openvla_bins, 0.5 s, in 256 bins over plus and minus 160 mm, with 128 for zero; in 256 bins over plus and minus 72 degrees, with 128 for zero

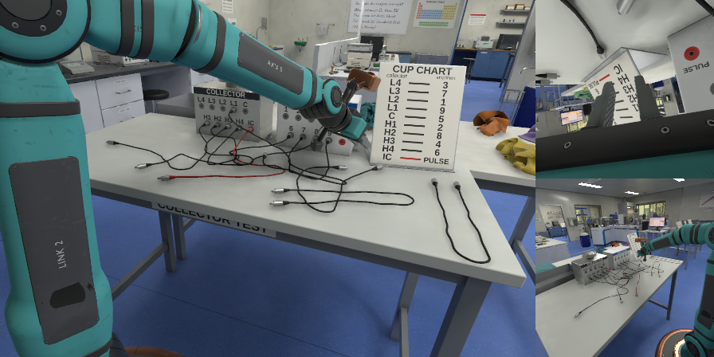R 257 -100 881, 62 36 70, -59 -37 72, 27. Camera 364, 3 -90 -43

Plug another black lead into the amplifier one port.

142 147 131 128 133 130 62
